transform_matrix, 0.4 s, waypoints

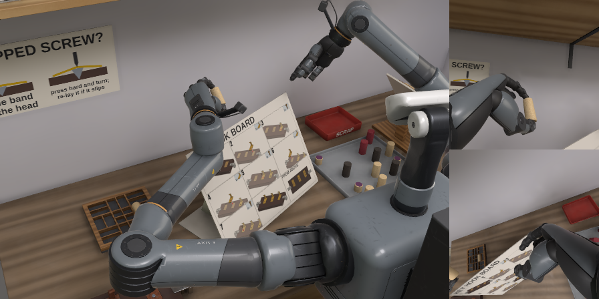R 609 -113 1111, -24 82 -51, 68 -23 -70, 19, tips 17 22 124, 26 71 125, 6 44 74, -13 40 66. L 600 148 1113, 57 -64 -52, -80 -28 -53, 29, tips 16 -14 124, 26 -74 125, 6 -45 64, -13 -42 57. Base. Camera -440 627 1793, 72 -35 -60, -43 -90 1
right matrix: 0.695 0.677 -0.243 0.609 0.516 -0.233 0.824 -0.113 0.501 -0.698 -0.511 1.111; gripper: 0.019; thumb: 0.017 0.022 0.124; index: 0.026 0.071 0.125; middle: 0.006 0.044 0.074; ring: -0.013 0.040 0.066
left matrix: -0.190 -0.801 0.567 0.600 -0.713 -0.285 -0.641 0.148 0.675 -0.526 -0.517 1.113; gripper: 0.029; thumb: 0.016 -0.014 0.124; index: 0.026 -0.074 0.125; middle: 0.006 -0.045 0.064; ring: -0.013 -0.042 0.057
base: 0.000 0.000 0.000

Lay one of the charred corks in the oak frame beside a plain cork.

right matrix: 0.658 0.728 -0.193 0.587 0.638 -0.404 0.656 -0.161 0.399 -0.555 -0.730 1.078; thumb: 0.016 0.021 0.124; ring: -0.013 0.040 0.067
left matrix: -0.030 -0.891 0.452 0.603 -0.845 -0.219 -0.488 0.244 0.534 -0.397 -0.747 1.075; gripper: 0.014; thumb: 0.017 -0.025 0.123; index: 0.025 -0.062 0.123
